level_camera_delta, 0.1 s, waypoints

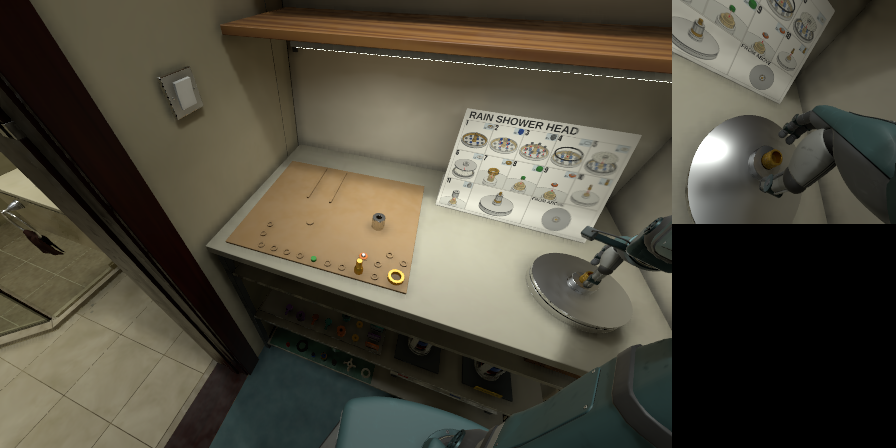R 579 492 330, -1 100 0, 77 1 63, 64, tips 15 7 124, 24 86 125, 7 86 126. Base. Camera 581, 0 72 70, 100 0 0

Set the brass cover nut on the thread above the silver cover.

R500485500500500500501t500500500i500500500m500500500
